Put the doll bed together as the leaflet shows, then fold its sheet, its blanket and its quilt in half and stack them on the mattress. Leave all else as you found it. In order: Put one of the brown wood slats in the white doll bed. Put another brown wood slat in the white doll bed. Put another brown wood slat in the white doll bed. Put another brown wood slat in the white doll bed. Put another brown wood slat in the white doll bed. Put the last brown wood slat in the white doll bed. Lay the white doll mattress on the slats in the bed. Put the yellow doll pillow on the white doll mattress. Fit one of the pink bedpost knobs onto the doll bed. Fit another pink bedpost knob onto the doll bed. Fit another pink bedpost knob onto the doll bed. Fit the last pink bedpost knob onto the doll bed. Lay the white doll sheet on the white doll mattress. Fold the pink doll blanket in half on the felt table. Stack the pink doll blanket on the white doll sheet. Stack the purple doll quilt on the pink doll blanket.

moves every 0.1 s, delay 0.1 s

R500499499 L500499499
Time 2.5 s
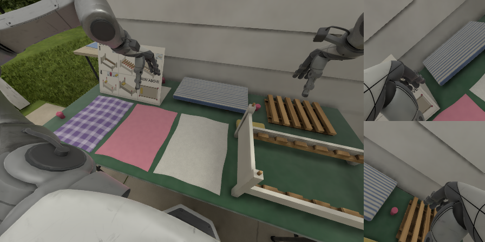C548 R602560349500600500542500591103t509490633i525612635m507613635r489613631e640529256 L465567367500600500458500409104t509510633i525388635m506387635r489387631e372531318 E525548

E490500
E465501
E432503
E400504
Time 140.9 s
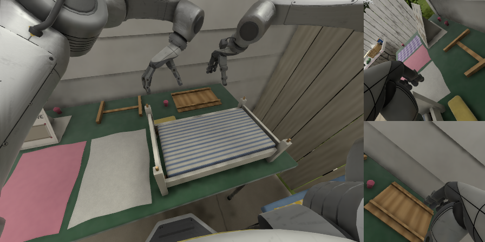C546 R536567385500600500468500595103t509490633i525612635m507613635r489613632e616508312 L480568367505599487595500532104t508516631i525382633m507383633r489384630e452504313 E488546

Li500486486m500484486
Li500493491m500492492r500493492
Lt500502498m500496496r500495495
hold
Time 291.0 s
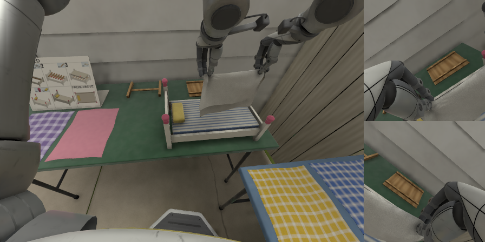C548 R569554362503600504491496600000t518546632i522561635m507559636r489554631e633502274 L522555357506600504509504400000t519448631i526439637m504446635r488449631e434494327 E506548

R500512491t503526487 L499511491t502475486
R500511492t503526487 L499510492t502475486
R500509493t503526487 L500509493t502475486
R499507494t503526487 L500508494t502475486
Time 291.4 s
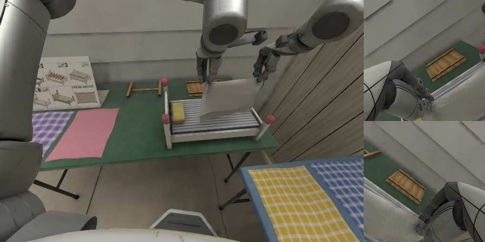C548 R569561358503600504491496600000t518546632i522561635m507559636r489554631e634504272 L522561353506600504509504400000t519448631i526439637m504446635r488449631e435496328 E506548

R499505495t503526487 L499506495t502475486
R499503496t503526487 L499504496t502475486
R499502497t503526487 L499502497t502475486
Rt503526487 Lt502475486
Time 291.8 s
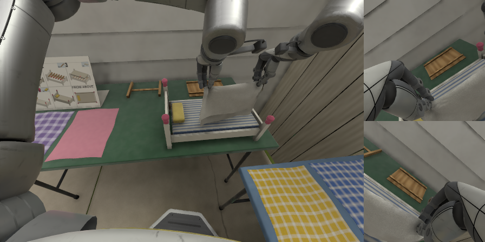C548 R569564356503600504491496600000t518546632i522561635m507559636r489554631e635505271 L522564351506600504509504400000t519448631i526439637m504446635r488449631e436497328 E506548

Rt503526487 Lt502475486
Rt503526487 Lt502475486
Rt503526487 Lt502475486
Rt503526487 Lt502475486
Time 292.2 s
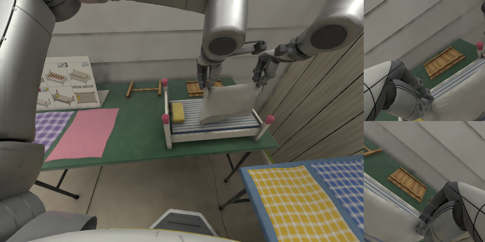C548 R569564356503600504491496600000t518546632i522561635m507559636r489554631e635505271 L522564351506600504509504400000t519448631i526439637m504446635r488449631e436497329 E506548

Rt503526487 Lt502475486
Rt503526487 Lt502475486
Rt503526487 Lt502475486
Rt503526487 Lt502475486
Rt503526487 Lt502475486
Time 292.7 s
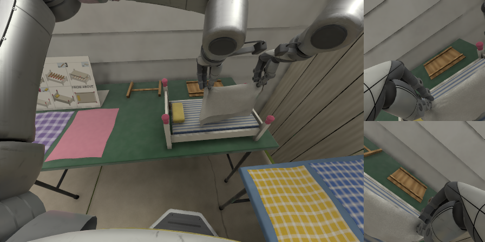C548 R569564356503600504491497600000t518546632i522561635m507559636r489554631e635505271 L522564351506600504509504400000t519448631i526439637m504446635r488449631e436497329 E506548

Rt503526487 Lt502475486
Rt503526487 Lt502475486
Rt503526487 Lt502475486
Rt503526487 Lt502475486
Rt503526487 Lt502475486
R499500498t503526487 L498500499t502475486
R499501497t503526487 L498501499t502475486
R498503497t503526487 L498503500t502475486
R498505497t503526487 L499504500500501499500t502475486
R499506497t503526487 L498505501t502475486
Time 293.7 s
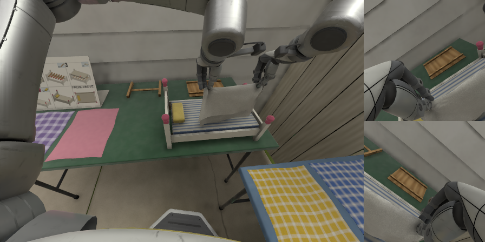C548 R569565355503600504491496600000t518546632i522561635m507559636r489554631e636505271 L522565351506600504509504400000t519448631i526439637m504446635r488449631e436497329 E506548

R499506496t503526487e499499501 L498506501t502475486
R498507496t503526487 L498507501t502475486
R498507496t503526487 L498507501t502475486
R499508497500501500500t503526487 L497506502t502475486
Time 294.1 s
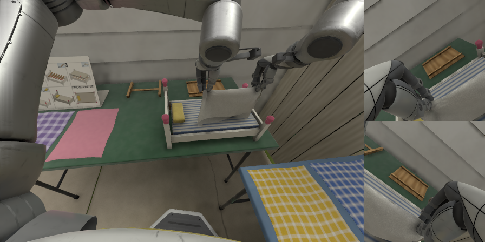C548 R569568354503600504491496600000t518546632i522561635m507559636r489554631e636505271 L522568352507600504508503400000t519448631i526439637m504446635r488449631e436499330 E506548

R499507499t503526487 L498506503t502475486
R498506501t503526487 L498505504t502475486
R498505503t503526487 L498505505t502475486
R498505505t503526487 L498504505t502475486
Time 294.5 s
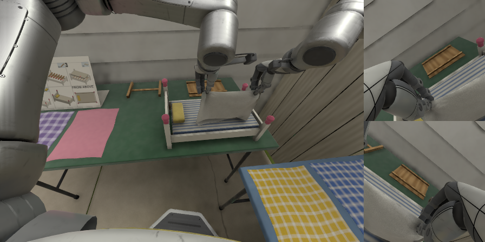C548 R569572354503600504492497600000t518546632i522561635m507559636r489554631e636506272 L521571353507600504508503400000t519448631i526439637m504446635r488449631e435501331 E506548

R498505506t503526487 L498504505t502475486
R498504506t503526487 L498505506t502475486
R498504506t503526487 L498505506t502475486
R498504507t503526487 L498504506t502475486
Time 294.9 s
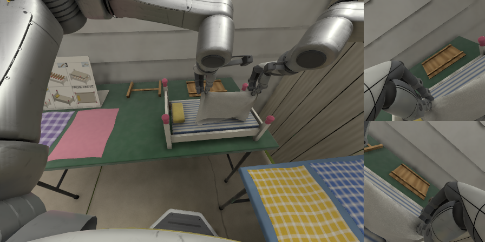C548 R569575357503600504492497600000t518546632i522561635m507559636r489554631e635507274 L521573356507600504508503400000t519448631i526439637m504446635r488449631e435503331 E506548

R498503507t503526487 L499503506t502475486
R498502507t503526487 L499503506t502475486
R498502507t503526487 L498503505t502475486
R498502506t503526487 L498503504t502475486
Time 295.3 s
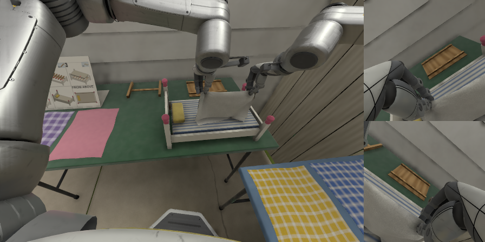C548 R568577360503600504492497600000t518546632i522561635m507559636r489554631e634508277 L521575359507600504508503400000t519448631i526439637m504446635r488449631e435504332 E506548

R498501505t503526487 L498502504t502475486
R498500504t503526487 L498501503t502475486
R498500503t503526487 L499501502t502475486
Rt503526487 L499500501t502475486
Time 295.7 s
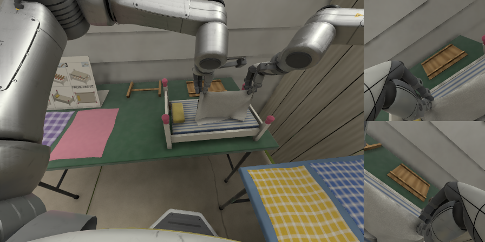C548 R568578363503600504492497600000t518546632i522561635m507559636r489554631e633509279 L521577361507600504508503400000t519448631i526439637m504446635r488449631e434505333 E506548

R499499500t503526487 Lt502475486
Rt503526487 Lt502475486
Rt503526487 Lt502475486
Rt503526487 Lt502475486
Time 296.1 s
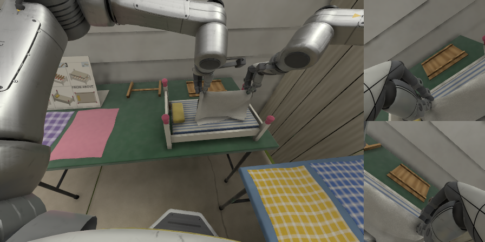C548 R568578364503600504492497600000t518546632i522561635m507559636r489554631e632509280 L521577362507600504508503400000t519448631i526439637m504446635r488449631e434506333 E506548

Rt503526487 Lt502475486
Rt503526487 Lt502475486
Rt503526487 Lt502475486
Rt503526487 Lt502475486
Rt503526487 Lt502475486
Rt503526487 Lt502475486
R499499498t503526487 L499499498t502475486
R499500497t503526487 L499500496t502475486
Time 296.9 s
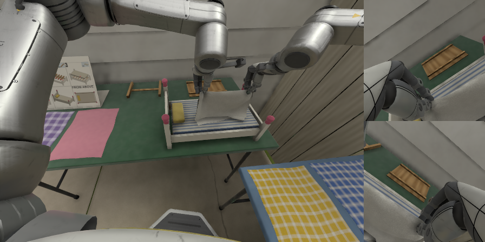C548 R568578364503600504492497600000t518546632i522561635m507559636r489554631e632509280 L521577362507600504508503400000t519448631i526439637m504446635r488449631e434506333 E506548

R499500496t503526487 L499500494t502475486
R499500495t503526487 L499501493t502475486
R499500495t503526487 L500501493t502475486
R499501494500499500500t503526487 L500501492t502475486
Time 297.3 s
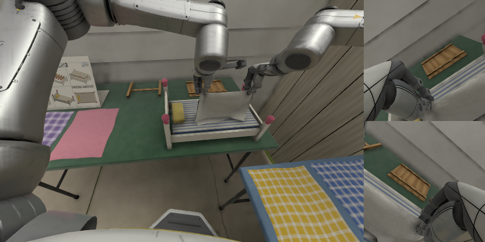C548 R568578363503600504492496600000t518546632i522561635m507559636r489554631e633509279 L521577361507600504508504400000t519448631i526439637m504446635r488449631e435506333 E506548

R499502494t503526487 L500501492t502475486
R500502495t503526487 L499501492t502475486
R499502497t503526487 L499502493t502475486
R499503498t503526487 L499503495t502475486
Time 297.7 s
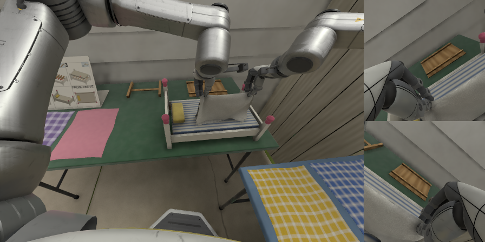C548 R568579361503600504491496600000t518546632i522561635m507559636r489554631e634509278 L521578357507600504508504400000t519448631i526439637m504446635r488449631e436505333 E506548

R499503498t503526487 L499504496t502475486
R499503498t503526487 L499504497t502475486
R499502498t503526487 L499503498t502475486
R499501499t503526487 L499502498t502475486
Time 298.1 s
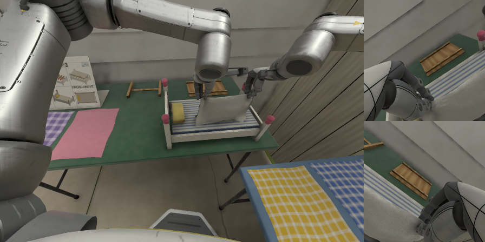C548 R568581360503600504491497600000t518546632i522561635m507559636r489554631e634510278 L521580356507600504508503400000t519448631i526439637m504446635r488449631e436506333 E506548

Rt503526487 Lt502475486
Rt503526487 Lt502475486
Rt503526487 Lt502475486
Rt503526487 Lt502475486
Rt503526487 Lt502475486
R498500500t503526487 L499500500500499500500t502475486
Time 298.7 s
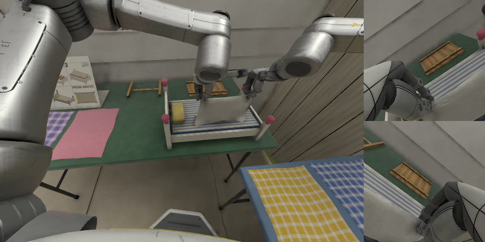C548 R568582360503600504491497600000t518546632i522561635m507559636r489554631e634510278 L521581355507600504508503400000t519448631i526439637m504446635r488449631e436506333 E506548

R498502502t503526487 L499502502t502475486
R498503504t503526487 L499505504t502475486
R498504505t503526487 L498506505t502475486
R498505506t503526487 L498506505t502475486
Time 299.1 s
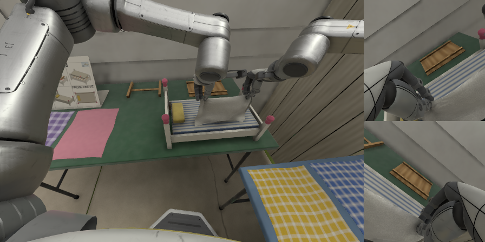C548 R568583362503600504491497600000t518546632i522561635m507559636r489554631e633511280 L521583357507600504509503400000t519448631i526439637m504446635r488449631e437507334 E506548

R499506506t503526487e494501509 L498507505t502475486
R498506506t503526487 L498507506t502475486
R498506507t503526487 L498506507t502475486
R498506507t503526487 L498506507500500500500t502475486
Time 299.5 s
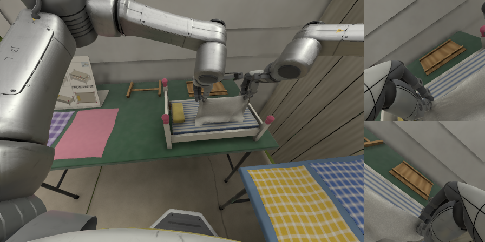C548 R568586365503600503491497600000t518546632i522561635m507559636r489554631e632511282 L521586360507600504509503400000t519448631i526439637m504446635r488449631e437510335 E506548

R498506507t503526487 L498506507t502475486
R498506507t503526487 L498506506t502475486
R499506507t503526487 L498507506t502475486
R499506507t503526487 L498507507t502475486
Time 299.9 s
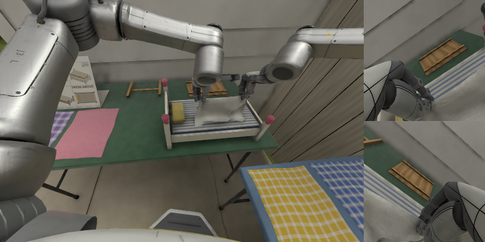C548 R567589368503600503491497600000t518546632i522561635m507559636r489554631e631513285 L521589363507600504509503400000t519448631i526439637m504446635r488449631e436512335 E506548

R498506506t503526487 L498507507t502475486
R498507506t503526487 L498507506t502475486
R498507506t503526487 L498506506t502475486
R498506506t503526487 L498506506t502475486
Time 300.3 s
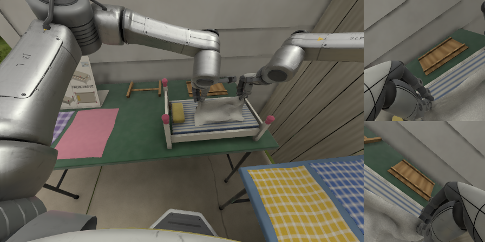C548 R567593372503600503491497600000t518546632i522561635m507559636r489554631e629515288 L520593367507600504509503400000t519448631i526439637m504446635r488449631e436515336 E506548

R498506507t503526487 L498507506t502475486
R498507507t503526487 L498507506t502475486
R498507506t503526487 L498507507t502475486
R498506506t503526487 L498507507t502475486
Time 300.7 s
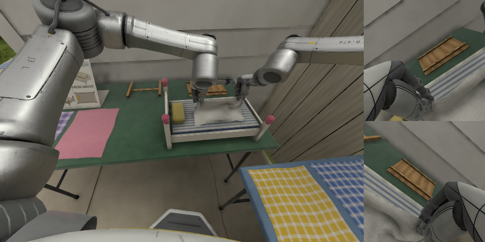C548 R567596375503600503491497600000t518546632i522561635m507559636r489554631e628517291 L520596370507600504509503400000t519448631i526439637m504446635r488449631e436517337 E506548

R498506506t503526487 L498507506t502475486
R499506507t503526487 L498507506t502475486
R499507506t503526487 L498506506t502475486
R498507506t503526487 L498506506t502475486
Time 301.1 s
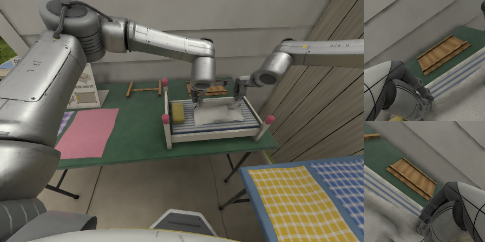C548 R567599378503600504491497600000t518546632i522561635m507559636r489554631e626519294 L519600373507600504509503400000t519448631i526439637m504446635r488449631e436520338 E506548

R498507506t503526487 L498507506t502475486
R498506506t503526487 L498507506t502475486
R498505506t503526487 L499506505t502475486
R498504504t503526487 L499504504t502475486
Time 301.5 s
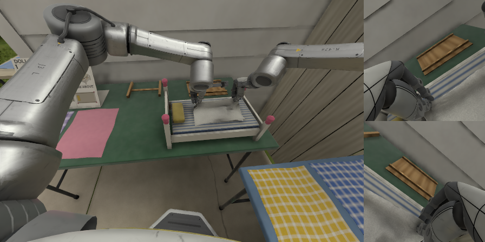C548 R566602381503600503491497600000t518546632i522561635m507559636r489554631e625521296 L519603376507600504509503400000t519448631i526439637m504446635r488449631e436522338 E506548

R499503502t503526487 L499502502t502475486
Rt503526487 L498501501t502475486
Rt503526487 Lt502475486
R499499499t503526487 Lt502475486
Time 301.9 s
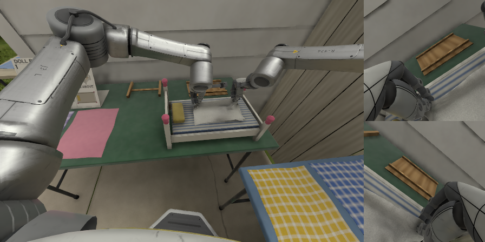C548 R566604383503600504491497600000t518546632i522561635m507559636r489554631e624522297 L519604377507600504509503400000t519448631i526439637m504446635r488449631e437523338 E506548

Rt503526487 Lt502475486
Rt503526487 Lt502475486
R499499500500501499500t503526487 L499499500t502475486
R499500501t503526487 L499500501t502475486
R498502503t503526487 L499502502t502475486
R498503504t503526487 L498503504t502475486
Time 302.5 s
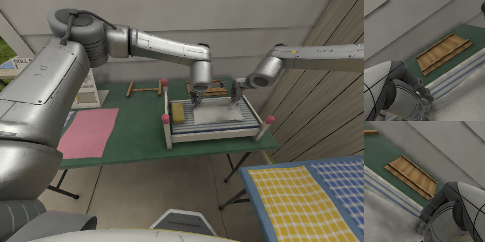C548 R566604383504600504492497600000t518546632i522561635m507559636r489554631e624522298 L519604378507600504509503400000t519448631i526439637m504446635r488449631e437524339 E506548

R498503505t503526487 L498503505t502475486
R498504505t503526487 L498503505t502475486
R499504505t503526487 L498504505t502475486
R499503506t503526487 L498504505t502475486
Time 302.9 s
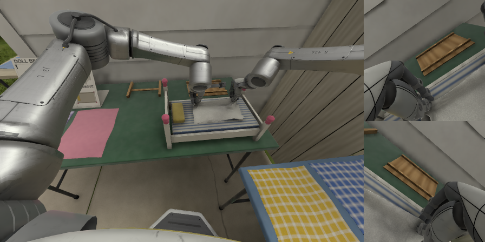C548 R566606385504600503492497600000t518546632i522561635m507559636r489554631e622524300 L519606380507600504509503400000t519448631i526439637m504446635r488449631e437525339 E506548

R499503506t503526487 L498503504t502475486
R498503505t503526487 L498503504t502475486
R498503504t503526487 L498503504t502475486
R499502504t503526487 L498502504t502475486
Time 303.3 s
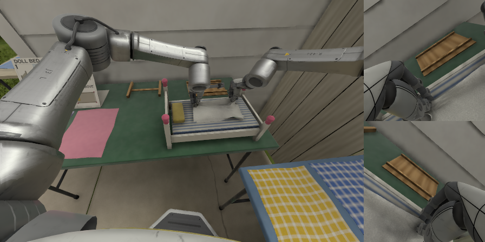C548 R566608389504600503492497600000t518546632i522561635m507559636r489554631e621526302 L518608383507600504509503400000t519448631i526439637m504446635r488449631e437527339 E506548

R499501503t503526487 L499502503t502475486
R499501502t503526487 L499501501t502475486
Rt503526487 L499500500t502475486
Rt503526487 Lt502475486
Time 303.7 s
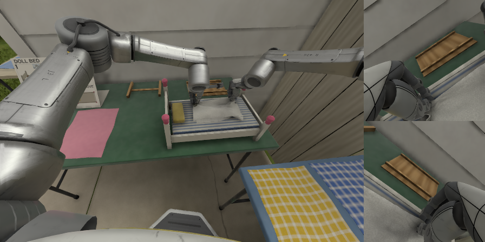C548 R566609390504600503492497600000t518546632i522561635m507559636r489554631e620527303 L518609384507600504509503400000t519448631i526439637m504446635r488449631e437528339 E506548

Rt503526487 Lt502475486
Rt503526487 Lt502475486
Rt503526487 Lt502475486
Rt501519491i500486495m499492496r500504500 Lt501482490i495520491m501505496r500496501
Rt498499499i501501499m500507499r500509500 Lt498504499i498502497m502490500r500484502
Rt496480502i502515500m499518499r500519500 Lt495525503i499485499m502477501r500475501
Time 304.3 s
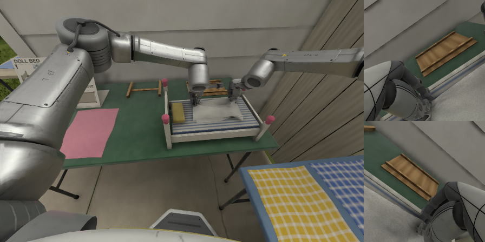C548 R566610391504600504492497600000t518546632i522561635m507559636r489554631e620527303 L518609384507600504509503400000t519448631i526439637m504446635r488449631e437528339 E506548

Rt496475503i501519501m499515500r500522500 Lt495531504i500482500m501479502r500473500
Rt496478502i501516501m499514500 Lt496526502i500483499m501484500r500486498
Rt498491500i500506500r500508500 Lt498511500i500493499
Ri500501500m500504500 Lt500503500
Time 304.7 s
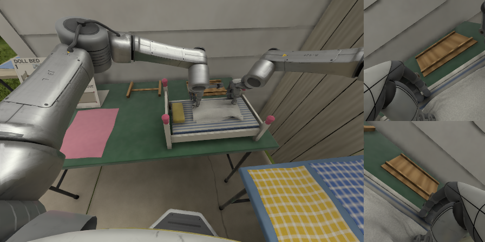C548 R566610391504600504492497600034t515526634i525577635m506575635r488576631e620527303 L518609384507600504509503400034t515473634i525423637m506424636r488420633e437528339 E506548

hold
Lt500499500
Lm500501500
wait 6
R499498499
L499498499
R499497499 L499497499
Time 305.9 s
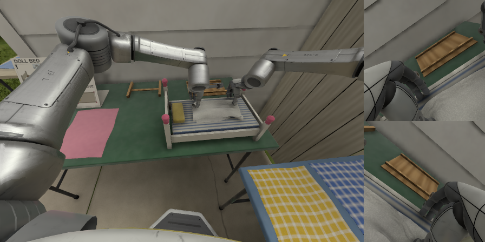C548 R566609391504600504492497600043t514521634i525580635m506581635r488581631e620527303 L518609384507600504509503400043t514479634i525420635m507420635r488419631e437528339 E506548

R499495499 L499496499
R499494499 L499495499
R499494499 L499493499
R499493499 L499492499
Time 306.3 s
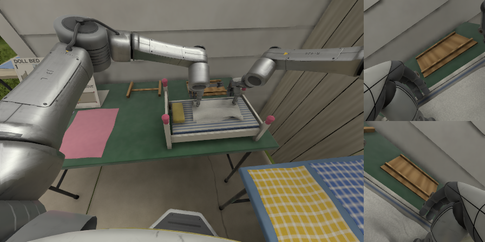C548 R566608391504600504492497600043t514521634i525580635m506581635r488581631e620526303 L518608384507600504509503400043t514479634i525420635m507420635r488419631e437527339 E506548

R499491499 L499491499
R499488499 L499489499
R499486499e498494500 L499487499
R499485499e498494500 L499486499
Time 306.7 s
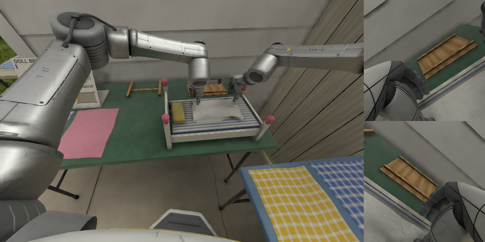C548 R566604391504600504492497600043t514521634i525580635m506581635r488581631e620525302 L518604384507600504509503400043t514479634i525420635m507420635r488419631e436525339 E506548

R499485499e498495500 L499485499
R499485498 L499484499
R499483499 L499483499
R498483499 L499483499
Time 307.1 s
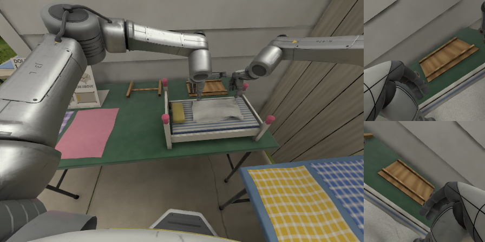C548 R566598390504600504492497600043t514521634i525580635m506581635r488581631e620521301 L518597384507600504509503400043t514479634i525420635m507420635r488419631e436522338 E506548

R498484499 L499484499
R499486499 L499486499
R499487499 L499488499
R499491499 L499492499
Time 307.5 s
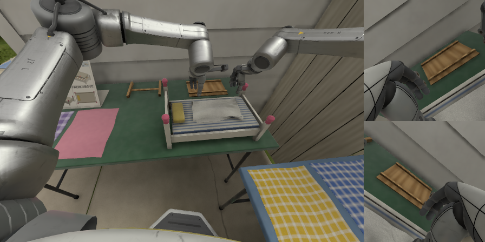C548 R566592391504600504492497600043t514521634i525580635m506581635r488581631e621518299 L518592384507600504509503400043t514479634i525420635m507420635r488419631e435518337 E506548

hold
hold
R500499494 L499498494
R500498488 L500497488
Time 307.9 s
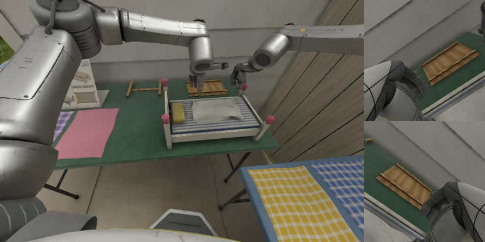C548 R566590390504600504492497600043t514521634i525580635m506581635r488581631e621518299 L518590384507600504509503400043t514479634i525420635m507420635r488419631e435517337 E506548

R501495481 L501496482
R501494477 L501495479
R501495475 L501495476
R501496475 L501496475500501500500e503493498
